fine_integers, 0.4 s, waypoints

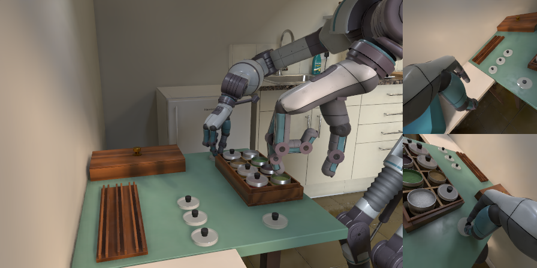R 613 -216 811, 1 1 -100, 87 50 1, 2, tips 21 40 153, 24 71 154, 9 54 89. L 662 420 1003, 0 0 -100, -94 34 0, 36, tips 21 -19 153, 21 -97 155, 9 -55 92. Base. Camera 940 857 1196, -23 -93 -28, -97 25 -1
61302,-21574,81080,15670,27190,126,176,2116,4030,15275,2432,7066,15442,893,5426,8875,66185,41953,100319,-17991,25720,-47,3638,2080,-1885,15343,2131,-9655,15488,888,-5471,9237,0,0,0

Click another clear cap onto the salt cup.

60555,-20537,86352,15656,27205,144,0,2241,5326,14910,2604,5911,15016,874,5433,8358,66158,41985,100319,-17991,25719,-48,3599,2094,-1894,15345,2120,-9662,15441,888,-5458,9151,-14,-19,0
